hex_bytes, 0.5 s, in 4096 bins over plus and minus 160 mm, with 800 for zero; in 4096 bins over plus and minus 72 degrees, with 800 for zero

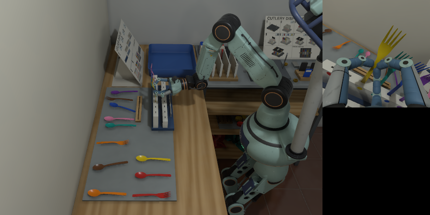R -25 945 1246, -98 15 -16, -16 4 99, 6, tips 0 -14 132, 7 6 130, -8 6 130. Base. Camera 1973, 1 65 76, 100 -2 0

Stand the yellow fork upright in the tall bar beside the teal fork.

76780381780F8007FEFFF800800800800800800800800800800800800
